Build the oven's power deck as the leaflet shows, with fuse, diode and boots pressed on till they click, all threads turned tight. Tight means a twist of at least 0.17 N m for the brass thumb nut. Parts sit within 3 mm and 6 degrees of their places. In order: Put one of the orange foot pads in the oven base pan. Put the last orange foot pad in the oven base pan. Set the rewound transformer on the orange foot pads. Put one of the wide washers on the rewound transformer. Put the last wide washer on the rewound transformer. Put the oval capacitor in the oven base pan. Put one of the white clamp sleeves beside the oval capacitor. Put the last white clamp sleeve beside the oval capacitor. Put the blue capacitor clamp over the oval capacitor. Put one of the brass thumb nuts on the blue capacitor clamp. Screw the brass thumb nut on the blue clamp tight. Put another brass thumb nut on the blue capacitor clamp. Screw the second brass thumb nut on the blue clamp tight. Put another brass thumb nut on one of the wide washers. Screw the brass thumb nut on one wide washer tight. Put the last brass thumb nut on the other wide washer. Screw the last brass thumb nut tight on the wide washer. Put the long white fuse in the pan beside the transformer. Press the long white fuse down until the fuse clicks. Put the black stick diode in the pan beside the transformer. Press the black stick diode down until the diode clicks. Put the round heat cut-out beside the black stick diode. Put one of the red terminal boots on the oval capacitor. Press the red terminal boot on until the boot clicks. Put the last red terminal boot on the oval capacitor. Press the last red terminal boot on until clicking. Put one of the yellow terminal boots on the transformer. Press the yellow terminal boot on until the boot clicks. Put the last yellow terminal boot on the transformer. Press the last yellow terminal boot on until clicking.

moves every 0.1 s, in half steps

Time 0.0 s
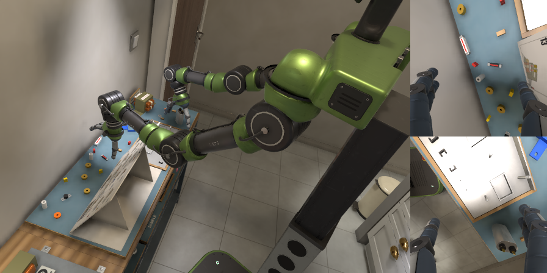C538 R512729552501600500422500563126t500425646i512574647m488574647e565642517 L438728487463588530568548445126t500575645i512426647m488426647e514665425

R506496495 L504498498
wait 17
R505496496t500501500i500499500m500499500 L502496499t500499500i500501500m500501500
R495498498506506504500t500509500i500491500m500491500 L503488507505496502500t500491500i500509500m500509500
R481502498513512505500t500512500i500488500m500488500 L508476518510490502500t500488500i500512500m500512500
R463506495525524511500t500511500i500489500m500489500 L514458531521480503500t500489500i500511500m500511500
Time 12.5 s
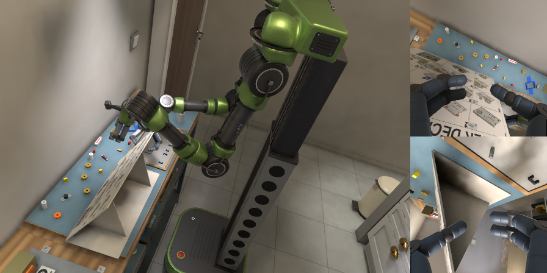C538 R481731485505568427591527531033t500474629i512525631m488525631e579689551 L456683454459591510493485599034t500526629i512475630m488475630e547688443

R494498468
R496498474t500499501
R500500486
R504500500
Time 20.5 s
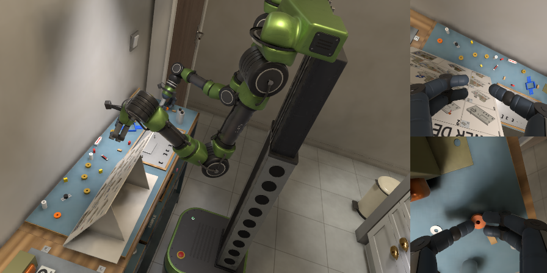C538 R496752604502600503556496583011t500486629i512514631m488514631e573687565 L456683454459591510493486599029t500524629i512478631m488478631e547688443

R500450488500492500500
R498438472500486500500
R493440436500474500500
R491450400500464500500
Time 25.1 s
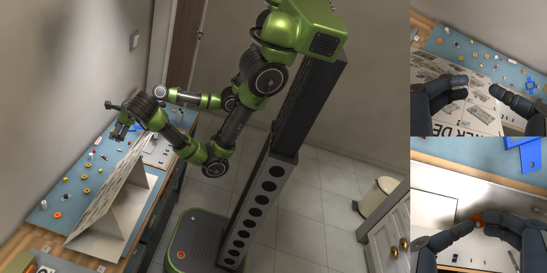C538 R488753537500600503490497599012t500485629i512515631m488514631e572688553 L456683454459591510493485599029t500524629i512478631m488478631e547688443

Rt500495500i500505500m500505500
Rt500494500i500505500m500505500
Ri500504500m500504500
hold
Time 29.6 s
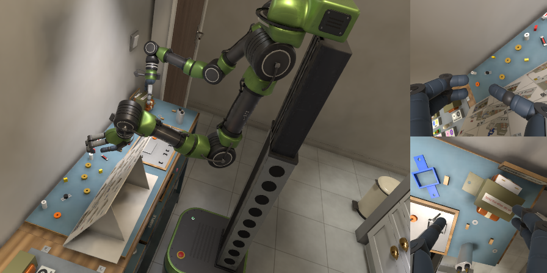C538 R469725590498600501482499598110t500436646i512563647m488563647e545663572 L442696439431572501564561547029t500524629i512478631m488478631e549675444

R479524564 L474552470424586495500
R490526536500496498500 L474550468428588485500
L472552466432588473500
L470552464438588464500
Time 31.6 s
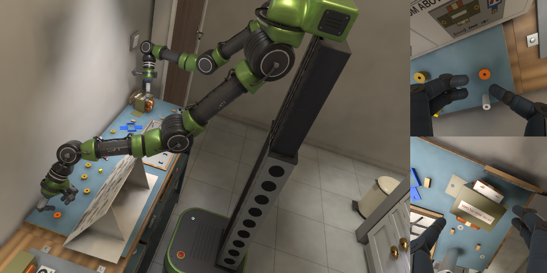C538 R466730599500600500479500598110t500436646i512563647m488563647e539657578 L418744412502600503435503424029t500524629i512478631m488478631e509659437

L492534488498550500500
L496528494500530502500
L500518496500514502500
hold
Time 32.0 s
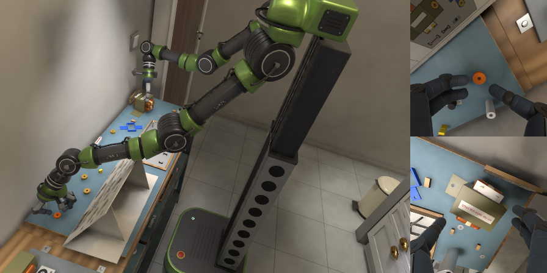C538 R466730599500600500479500598110t500436646i512563647m488563647e539657578 L416749410503600502419503441029t500524629i512478631m488478631e507657435

L502500500500502500500
hold
hold
hold
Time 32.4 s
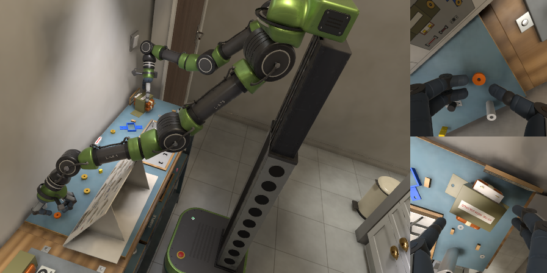C538 R466730599500600500479500598110t500436646i512563647m488563647e539657578 L416749410503600502419503442029t500524629i512478631m488478631e506657435

hold
L504498500
L504504500
L506514500
L506522502
L506524502
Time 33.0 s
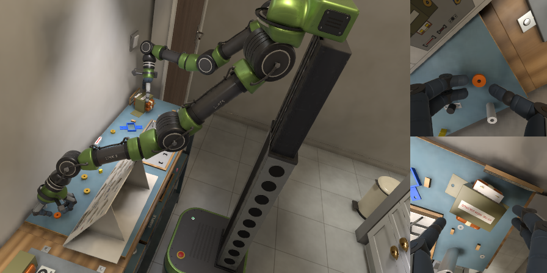C538 R466730599500600500479500598110t500436646i512563647m488563647e539657578 L416751410503600502419503442029t500524629i512478631m488478631e505656434

L506520502
L504514502
L504508500
L504504500
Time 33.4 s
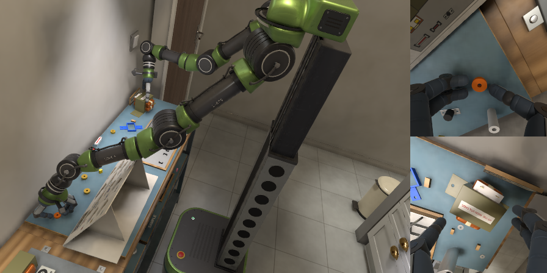C538 R466730599500600500479500598110t500436646i512563647m488563647e539657578 L416754410503600502419503442029t500524629i512478631m488478631e503654434

hold
hold
Lt500495500i500505500m500505500
hold
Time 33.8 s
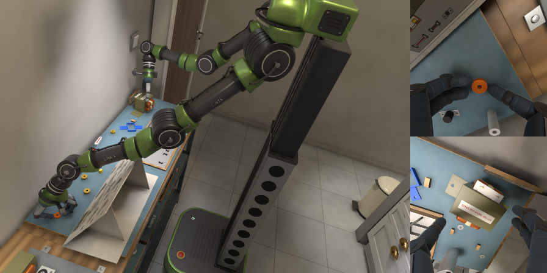C538 R466730599500600500479500598110t500436646i512563647m488563647e539657578 L417755410503600502419503442025t500522629i512479631m488479631e502653434

Lt500495500i500505500m500505500
Lt500495500i500505500m500505500
Lt500495500i500505500m500505500
Lt500495500i500505500m500505500
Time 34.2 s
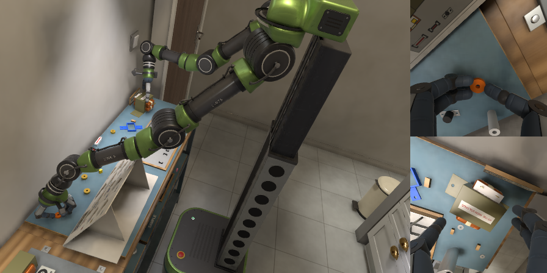C538 R466730599500600500479500598110t500436646i512563647m488563647e539657578 L417755410503600502419503442015t500516630i512484631m488485631e502653434

Lt500499499i500501499m500501499
Lt500498498i500503498m500502498
Lt500497498
Lt500496498i500504498m500503498
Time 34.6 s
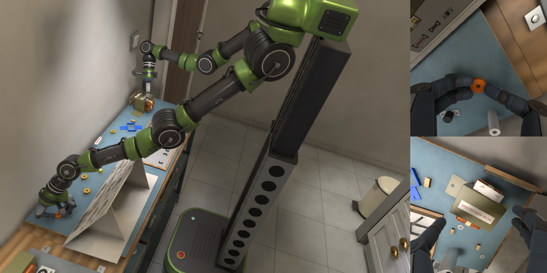C538 R466730599500600500479500598110t500436646i512563647m488563647e539657578 L417755410503600502419503442014t500516629i512484631m488485631e502653434

Lm500503499
hold
hold
hold
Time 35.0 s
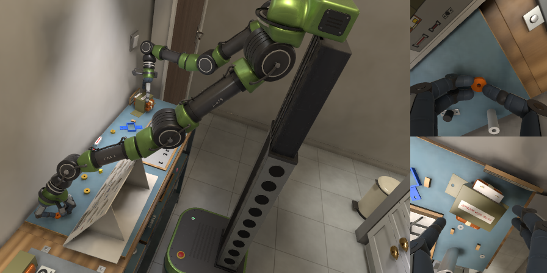C538 R466730599500600500479500598110t500436646i512563647m488563647e539657578 L416755410503600502419503442012t500514628i512485631m488486630e502653434

hold
L504498500
L504496500
L504492500
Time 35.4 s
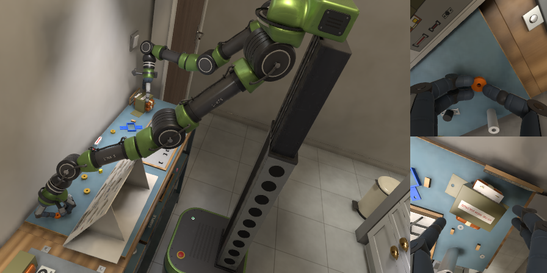C538 R466730599500600500479500598110t500436646i512563647m488563647e538657578 L416754410503600502419503442012t500514628i512485631m488487630e502653434

L506486502
L506478500
L504470502
L504448502
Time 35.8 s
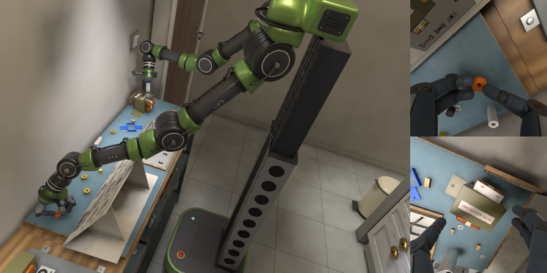C538 R466730599500600500479500598110t500436646i512563647m488563647e539657578 L416752410503600502419503442012t500515628i512485631m488487630e505656434

L506424506
L512394520
L518376544500502500500
L531382582500504502500
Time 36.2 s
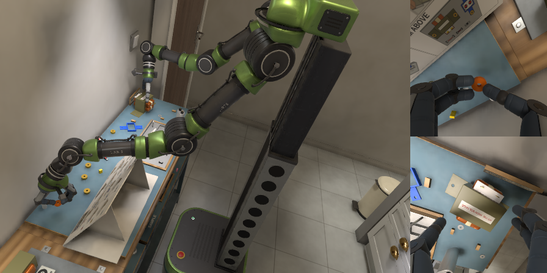C538 R466730599500600500479500598110t500436646i512563647m488563647e539657578 L418737413502600502419503442011t500515628i512485631m488487630e513662437

L543404618
L553434646500506500500
L557458662
L559476668500506500500
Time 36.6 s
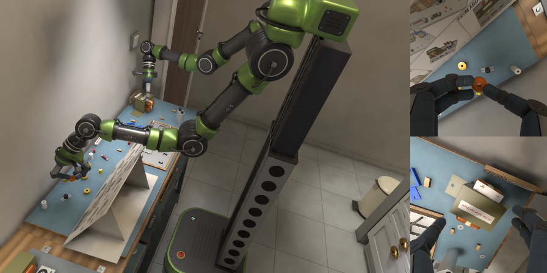C538 R466730599500600500479500598110t500436646i512563647m488563647e538657578 L425726435502600501417502444011t500515628i512485631m488487630e524668444

L559488670
L559496670500504502500
L559500668500504502500
L561502668
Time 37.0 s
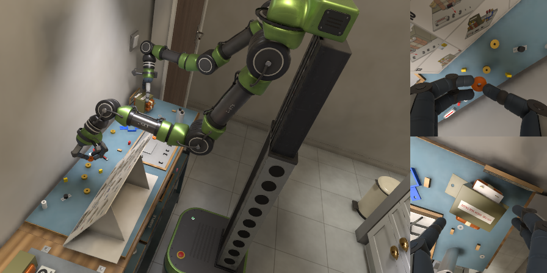C538 R466730599500600500479500598110t500436646i512563647m488563647e538657578 L433725461500600501416501446011t500515628i512485631m488487630e532671451

L559502670500504500500
L559504670500504500500
L559506670500506500500
L559506668
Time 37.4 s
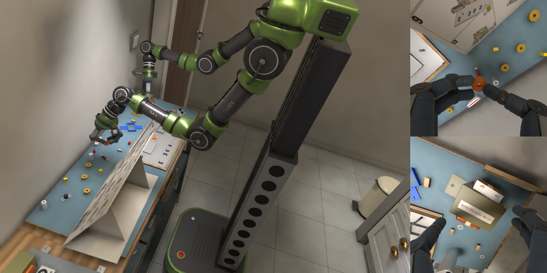C538 R466730599500600500479500598110t500436646i512563647m488563647e538657578 L441726484500600500415500447011t500515628i512485631m488487630e535671458

L563508663500506500500
L581510627500506500500
L605512581500508500500i500502499
L632522523502512500500
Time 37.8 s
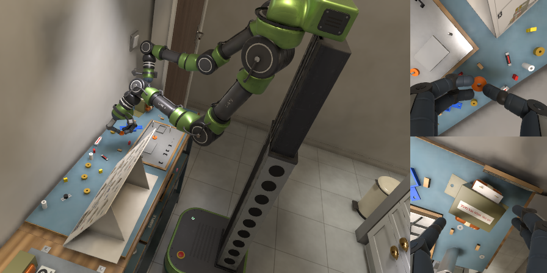C538 R466730599500600500479500598110t500436646i512563647m488563647e538657578 L454728507500600499413499451011t500515628i512485631m488487630e538671464

L648532481502518498500
L648548455502524496500
L634562447502530496500
L588574457502530494500
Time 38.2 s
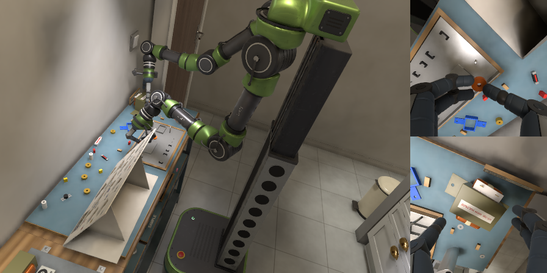C538 R466730599500600500479500598110t500436646i512563647m488563647e538657578 L476735501501600500408501462011t500515628i512485631m488487630e555676452

L542578470502530496500
L508568486502520496500
L496554494502512498500
L498534498
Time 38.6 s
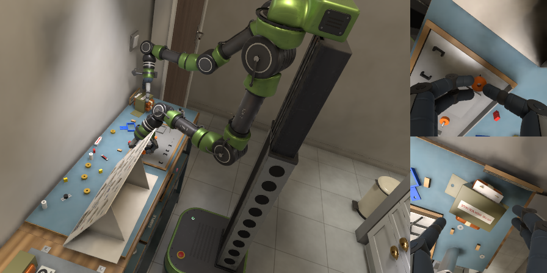C538 R466730599500600500479500598110t500436646i512563647m488563647e538657578 L478746499503600501404503472011t500515628i512485631m488487630e560676448

L500516498
hold
hold
hold
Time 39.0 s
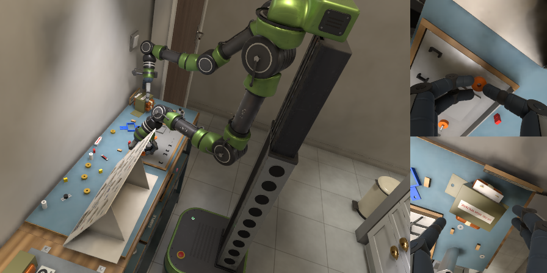C538 R466730599500600500479500598110t500436646i512563647m488563647e538657578 L479747499503600501404503473011t500515628i512485631m488487630e560676448

hold
hold
hold
hold
L500500498t500497498
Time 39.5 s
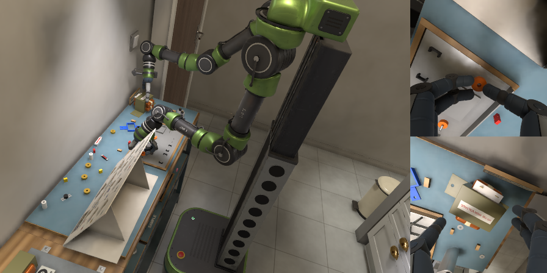C538 R466730599500600500479500598110t500436646i512563647m488563647e538657578 L478747499503600501404503473011t500515628i512485631m488487630e559676448

hold
hold
hold
L500498500
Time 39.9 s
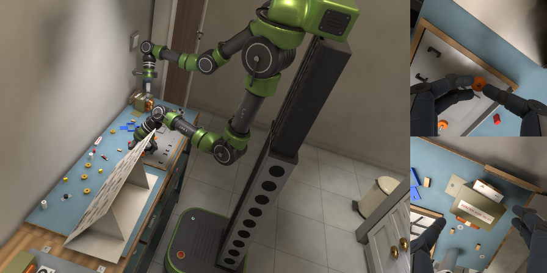C538 R466730599500600500479500598110t500436646i512563647m488563647e538657578 L478747499503600501404503473011t500514628i512485631m488487630e559676449

L498500500
hold
L500504500
L502506498
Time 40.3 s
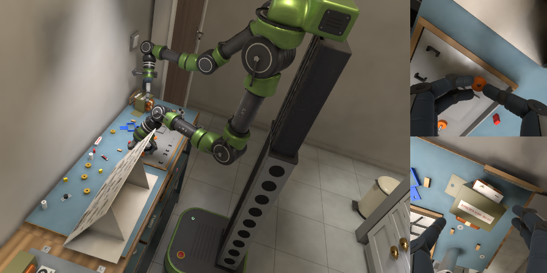C538 R466730599500600500479500598110t500436646i512563647m488563647e538657578 L478748499503600501404503473011t500514628i512485631m488487630e559676449

L502506498
L502506498
L502506498
hold
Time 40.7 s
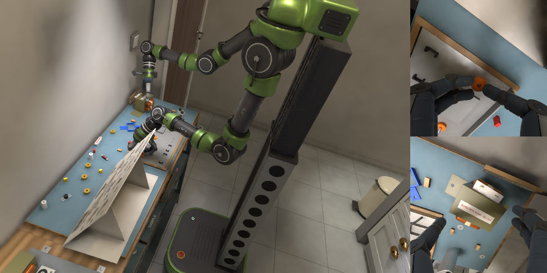C538 R466730599500600500479500598110t500436646i512563647m488563647e538657578 L478749499503600501404503473011t500514628i512485631m488487630e559676449

hold
hold
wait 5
R500528498 L502510498t500491495i500507498m500506497
R500556496500498500500 L502518498t500484489i500514494m500512493
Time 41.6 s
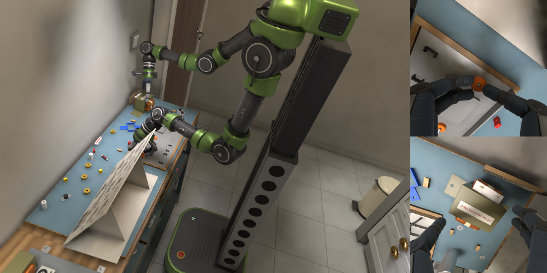C538 R466731599500600500479500598110t500436646i512563647m488563647e538657578 L478750499503600501404503473011t500514628i512485631m488487630e559676449

R498568496 L502522498t500477481i500520488m500518488
R498560496 L502518498t500482486i500516491m500514491
R500542496 Lt500494496i500506497m500504498
R502528496 L504506498t500503501i500500498m500492504
